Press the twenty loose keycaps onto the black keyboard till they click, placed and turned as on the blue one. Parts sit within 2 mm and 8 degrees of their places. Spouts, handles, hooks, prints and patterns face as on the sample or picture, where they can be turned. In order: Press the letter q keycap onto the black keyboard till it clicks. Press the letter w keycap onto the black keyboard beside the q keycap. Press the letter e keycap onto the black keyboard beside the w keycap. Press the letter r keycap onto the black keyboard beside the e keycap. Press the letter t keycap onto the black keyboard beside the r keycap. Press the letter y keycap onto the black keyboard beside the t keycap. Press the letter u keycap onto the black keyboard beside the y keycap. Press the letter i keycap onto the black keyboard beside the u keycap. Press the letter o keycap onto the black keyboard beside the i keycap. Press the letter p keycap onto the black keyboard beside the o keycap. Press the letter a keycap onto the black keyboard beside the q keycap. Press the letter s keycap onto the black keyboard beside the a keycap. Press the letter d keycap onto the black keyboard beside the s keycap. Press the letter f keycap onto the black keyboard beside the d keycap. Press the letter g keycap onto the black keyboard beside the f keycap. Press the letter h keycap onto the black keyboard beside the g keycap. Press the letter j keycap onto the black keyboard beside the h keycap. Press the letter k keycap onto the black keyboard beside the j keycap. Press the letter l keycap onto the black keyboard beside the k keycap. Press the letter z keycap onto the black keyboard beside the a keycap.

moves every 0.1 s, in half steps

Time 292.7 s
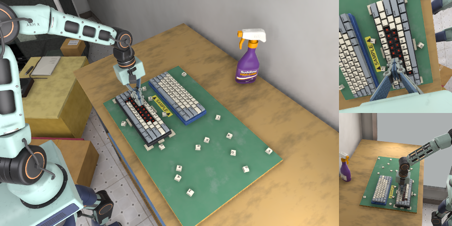C551 R458682419507599490417500444001e400564375

R507482497511492508500
R515484495512482511500
R531490490511462508500
R542496482507442506500
R555500479504428503500
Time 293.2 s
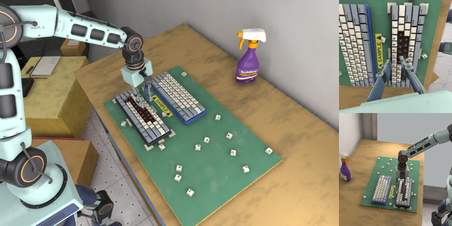C551 R466679416501600500441500419030e406562369

R562502476502420502500
R562508474500418500500
R558514475500422498500
R547522479500436498500
R534528484500454500500
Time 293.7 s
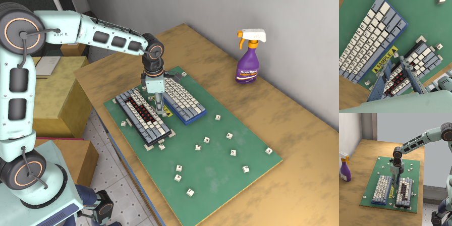C551 R481683409500600500506500400030e418565368

R520528492500474500500
R509526498500488498500
R502520500
R500514500
R500508500
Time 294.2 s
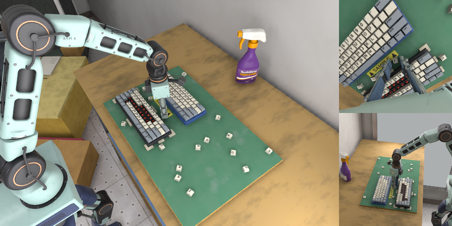C551 R483689409500600500515500401030e422567369

R500504500
hold
hold
hold
R500500500500500500485
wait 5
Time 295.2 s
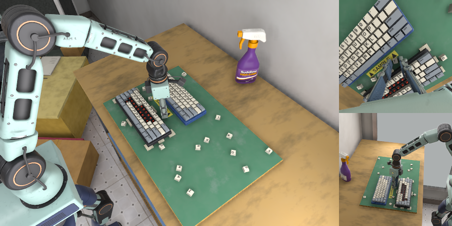C551 R483689409500600500515500401020e422568369

hold
hold
R500494500
R498484500
R493470503500498500500
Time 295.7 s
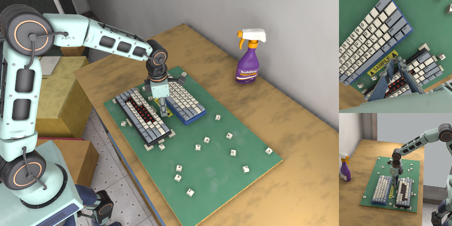C551 R482687409500600500515500401015e422567369

R484458507500492500500
R465456513500480500500
R439464520500466500500
R423478527498460500500
R419496528498458500500
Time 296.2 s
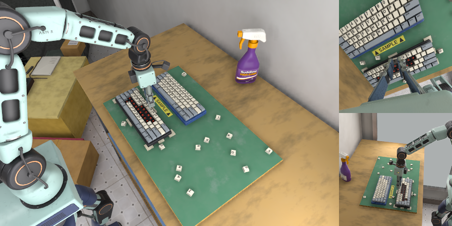C551 R468677414501600500541500409015e413561363

R434508523500464502500
R456510516500476502500
R478510508500488502500
R491510504
R500508502500498500500
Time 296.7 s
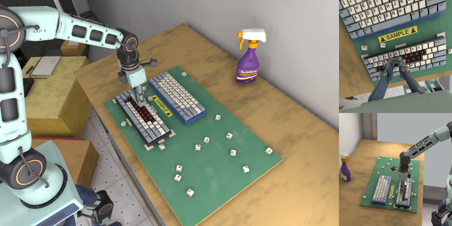C551 R459680417500600500555500416015e410560363

hold
R500502500
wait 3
R500502498
R498506498
R498508500
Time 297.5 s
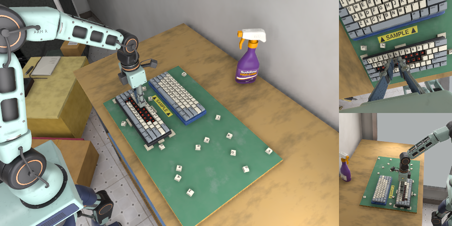C551 R459681417500600500555500417015e411560363

R500508502
R500508500
R500506500
R500504500
hold
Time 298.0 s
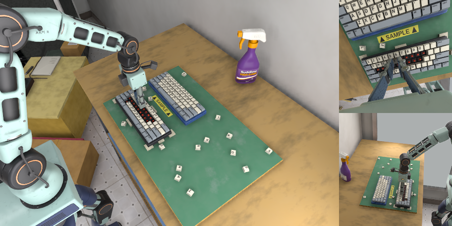C551 R459683417500600500555500417015e411561364

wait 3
R500502500
hold
hold
R500502500500500500506
hold
R500500500
hold
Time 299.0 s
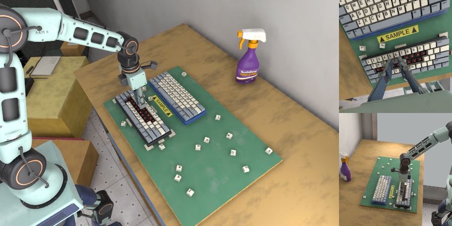C551 R459683417500600500555500417021e411561364

R500498500
R500494500
hold
R500498500
hold
hold
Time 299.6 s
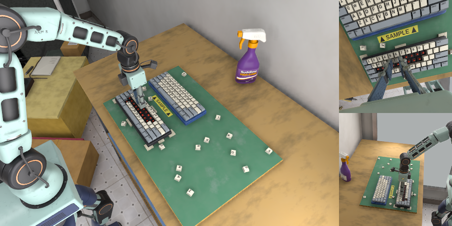C551 R459682417500600500555500417022e411561364

R504498503503500495479
R507498504506500491500
R507498504508500489500
R509500504509500487500
R505502503506500489500
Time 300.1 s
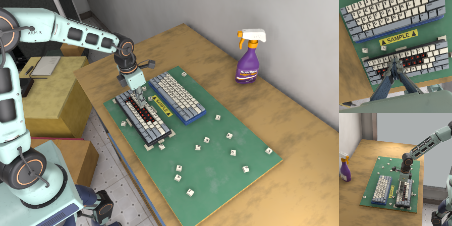C551 R461682418507600505555500417000e408559361

R504506503504500493500
R502516502503500496500
R498528498
R497532495
R495538495
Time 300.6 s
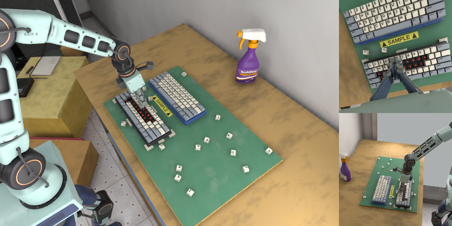C551 R461683418512599509556501417000e408559361

R495542495
R495538495
R496522497
R498506500
R500502500
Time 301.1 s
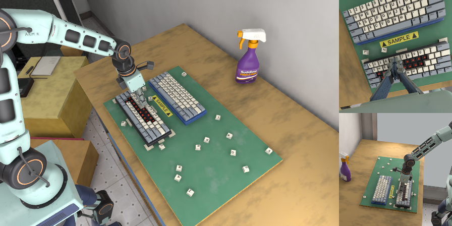C551 R461683418512599508555500417000e408559361

hold
hold
R502494498497502504524
R507488495494508509500
R526484485493520515500
R546486475490536518500
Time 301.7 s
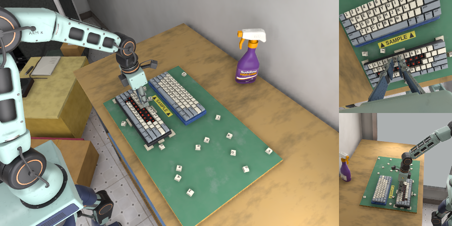C551 R464681417506600504549500413022e410560362

R571490461492556521500e543526529
R591498453496572520500
R600500449499578516500
R605500448500580512500
R607500448502582511500
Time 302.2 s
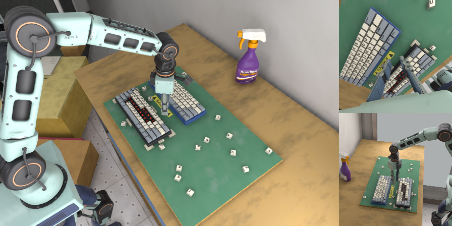C551 R488679404490599501485500401030e425569368

R608500451504582509500
R612500449507582507500
R613500448507582507500
R613500446509582506500
R613500446509582504500
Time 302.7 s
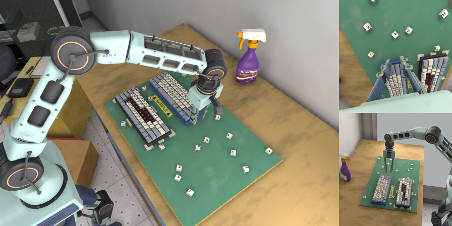C551 R519679390488598516419500442030e445581366

R611500445509580504500
R614500444512582502500
R614500444513582498500
R612500443511582496500
R611506445511584496500
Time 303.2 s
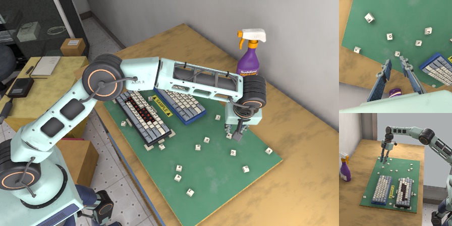C551 R550679375504595530401499516030e461594357

R609514445511582494500
R600522449509576494500
R585526456507564493500
R561528470504546493500
R536526483501528494500
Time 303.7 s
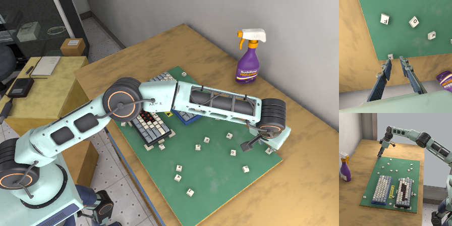C551 R574685362526593527430499572030e469606351

R515520495
R506514501
R502508500
R500504500
hold
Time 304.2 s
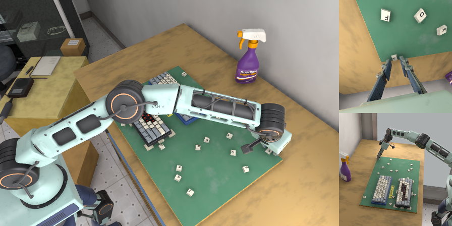C551 R576689361529592526434500575030e470608352

hold
hold
R500500500500502500500
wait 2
R500498500
hold
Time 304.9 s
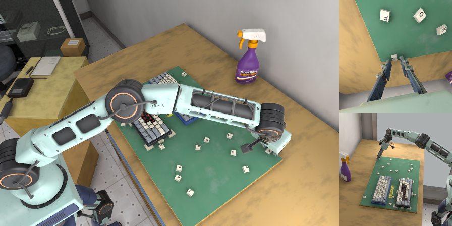C551 R576689362529592525435500576030e470608352

hold
hold
R500500500500500500485
hold
hold
hold
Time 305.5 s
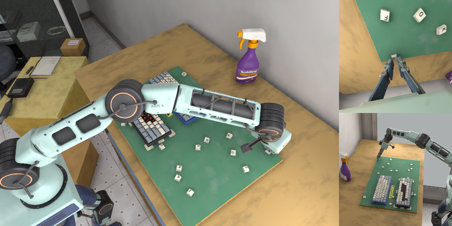C551 R576689362530592525435500576015e470608352

R498494500500498500500
R496482501500496500500
R480468508500486500500
R459456520500470500500e478460508
R430456533500448500500
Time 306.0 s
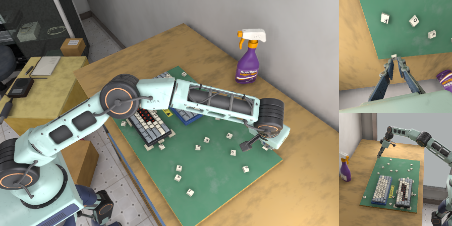C551 R572682363526592529426500567015e467602352

R403464545500426500500
R388478551498414500500
R381490555498410500500
R376500556500408502500
R376502556500406502500
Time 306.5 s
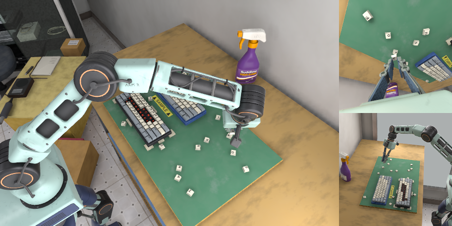C551 R541677377499592539400501495015e457588354

R377502554500406502500
R374502558498404502500
R376502556498406502500
R376500558500406502500
R377500554500406502500
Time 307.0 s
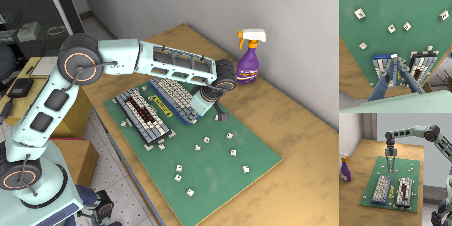C551 R507677392470592524441501419015e448580360

R377502554498406502500
R376502556498406502500e447482548
R376502556498406502500e442482545
R383502554498412502500
R396504548500422502500
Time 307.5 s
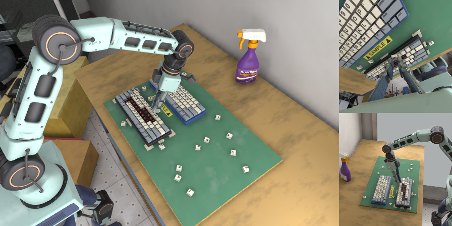C551 R474677407463592490526500403015e433575371

R421508535500440500500
R450512523500462500500
R473512513500480502500
R491512504
R500508500
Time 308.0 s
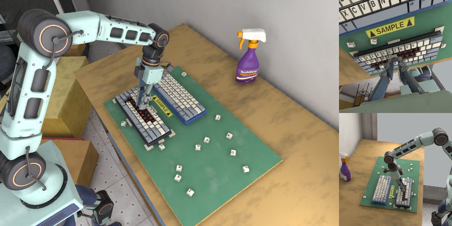C551 R461680413468592477556499417015e427574375

hold
R500500500
hold
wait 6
R500502500
R502504500
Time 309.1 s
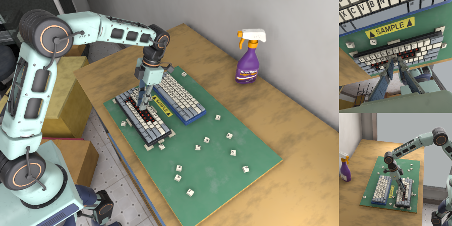C551 R461680413467592478555500417015e427574375

R502506500
hold
R500504500
R500506500
hold
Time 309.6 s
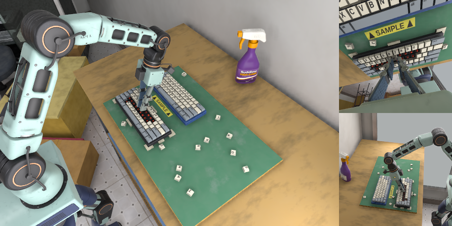C551 R461682413467592478556500417015e428574376

hold
hold
R500500500500500500506
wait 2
R500500500
hold
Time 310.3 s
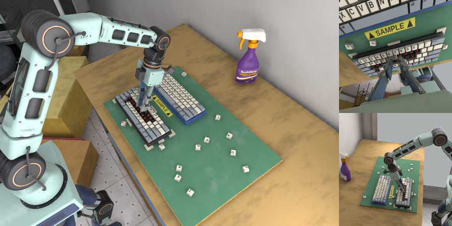C551 R461682413467592478556500417021e428574376

R500498500
R500496500
R500494500
R500494500
hold
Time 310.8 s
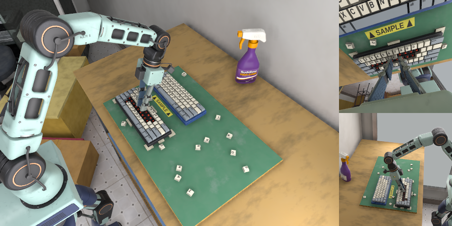C551 R461681413467592478555500417021e428574375

hold
hold
R495500495512500480479
R491500494526500460500
R496498497532500451500
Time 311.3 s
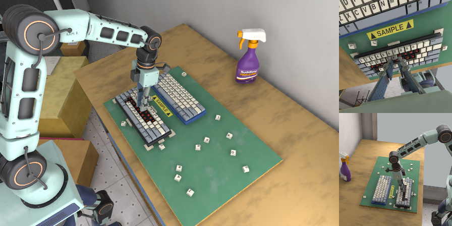C551 R461681412481597487556500417014e420566369

R513502509530500453500
R520504512524500462500
R516504509518500473500
R509514504509500486500
R502528500
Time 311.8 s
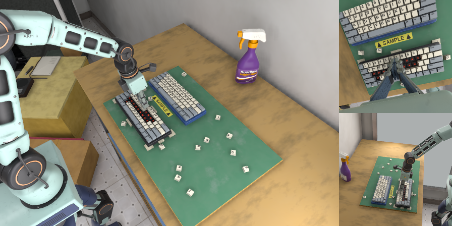C551 R464683414512599508556500417000e408558358

R498530500
R498534500
R496538497
R498536500
R500518500
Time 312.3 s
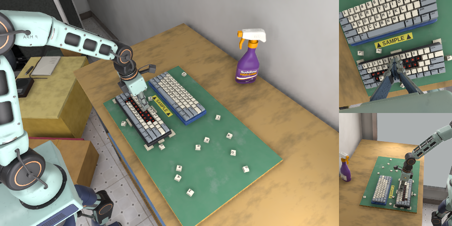C551 R464683414512599508556500417000e409558359

R502502502
R502498502
R502498502
hold
hold
R502492498499502504530
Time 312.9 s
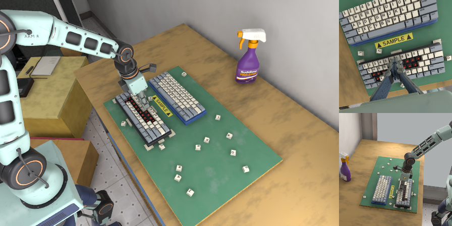C551 R464683414512599507556500417000e408558359

R507486493496504507500
R523484476494510511500
R543486458491516514500
R570492435493526513500
R588498418496536509500
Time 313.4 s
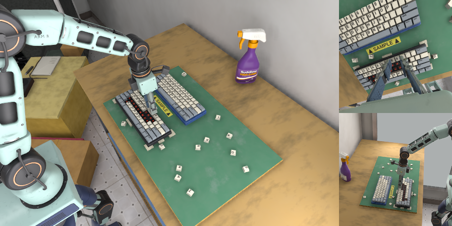C551 R474679405502600501544500410030e414560359

R596500409499540506500
R598502408500540502500
R599508406498540500500
R598516408498538498500
R591524414500536498500
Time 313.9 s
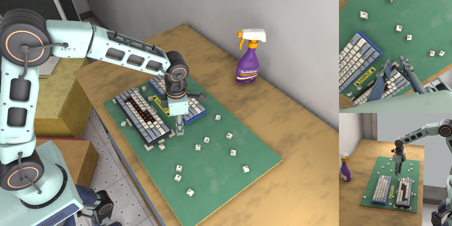C551 R501681380499600500507500400030e429566358

R578528426500532498500
R553528450498522498500
R532526472498512498500
R512518490
R502514498500502498500
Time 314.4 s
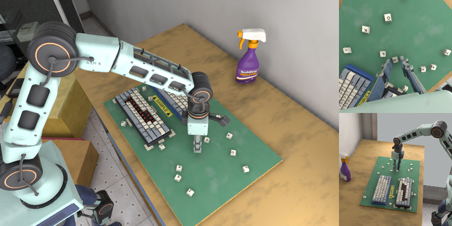C551 R514688367500600500489500401030e439572357

R500508500
R500504500500500500500
hold
hold
hold
R500500500500500500485
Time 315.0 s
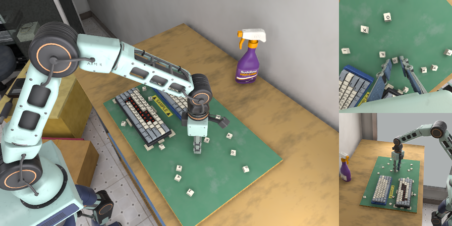C551 R514689367500600500489500401030e440572357

hold
hold
hold
hold
hold
R500494502
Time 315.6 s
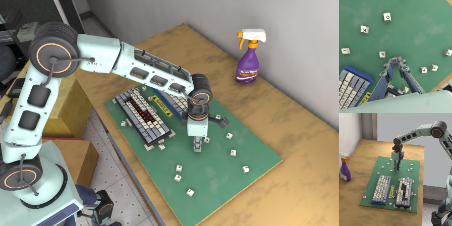C551 R514689367500600500489500401015e440572357

R497484504500498500500
R485470513500494500500
R466456528500486500500
R441456547500476500500
R419464567500468500500
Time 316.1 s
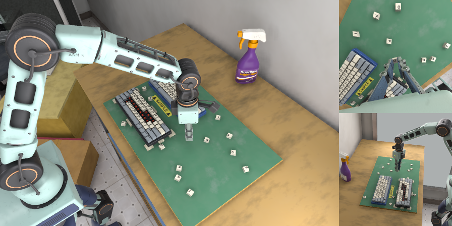C551 R504679375500600500503500400015e432567356

R406478579498462500500
R404490582498460502500
R401498584500460502500
R402500582502460502500
R407502577500462502500
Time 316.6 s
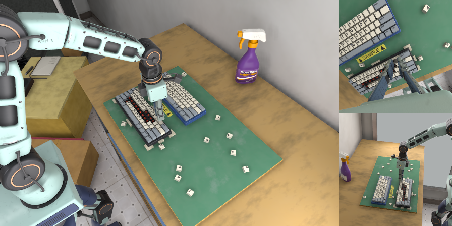C551 R477677398500600500540500408015e416560356

R414506572500464502500
R433508556500472500500
R456510534502484500500
R480510518502492502500
R494510507
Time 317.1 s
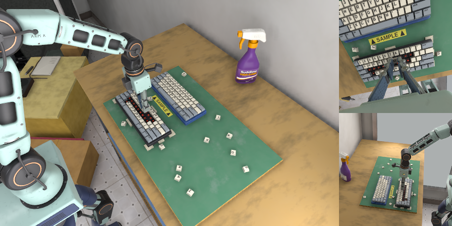C551 R464680409500600500556500417015e412559358

R500508502
hold
hold
hold
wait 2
R500504500
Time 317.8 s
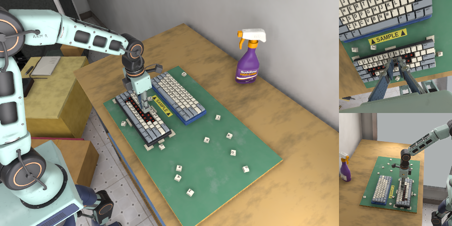C551 R464680409500600500556500417015e412559359

R500506500e494502507
R500508500
R498510500
R500510498
R500506498
